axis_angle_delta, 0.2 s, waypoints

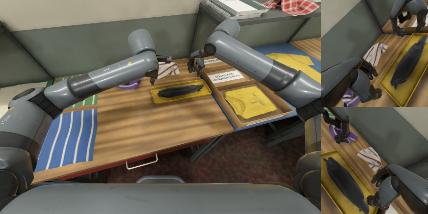R 630 -180 895, -15 -8 -99, 88 45 -17, 35, tips 17 21 123, 26 72 125, 6 72 125, -13 40 67. L 575 34 896, -13 2 -99, -98 11 13, 35, tips 17 -21 123, 26 -72 125, 6 -73 125, -13 -40 66. Base. Head 0 55. Camera 122 0 1305, 57 0 -82, 0 -100 0

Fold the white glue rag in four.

right position: 0.7 0.1 0.0; rotation: -0.57 0.59 -0.57 0.9; gripper: 3.1; thumb: 0.0 0.4 0.0; index: 0.0 -0.2 0.0; middle: 0.0 -0.2 0.0; ring: 0.0 0.0 -0.1
left position: 1.4 0.1 -0.3; rotation: 0.00 -0.21 -0.98 4.6; gripper: 3.3; thumb: 0.0 -0.1 0.0; index: 0.0 0.1 0.0; middle: 0.0 0.1 0.0; ring: 0.0 0.0 0.0
base: 0.0 0.0 0.0
